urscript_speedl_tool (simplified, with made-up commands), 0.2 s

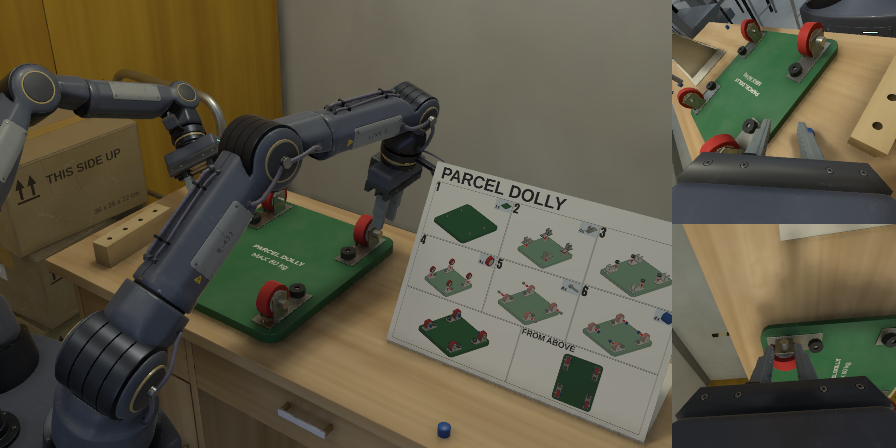R 75 703 1245, -18 98 13, -59 0 -81, 28. L -255 733 1371, 33 64 -70, -90 44 -2, 37. Base. Camera 1550, -1 50 87, 100 2 0

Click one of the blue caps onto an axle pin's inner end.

right: speedl(in_tool([0.000, 0.000, 0.000, 0.00, 0.00, 0.00]), a=5)
right: rq_move(189)
left: speedl(in_tool([0.010, 0.064, 0.010, -0.10, 0.17, -1.28]), a=5)
left: rq_move(168)
set_base([0.000, 0.000, 0.00])
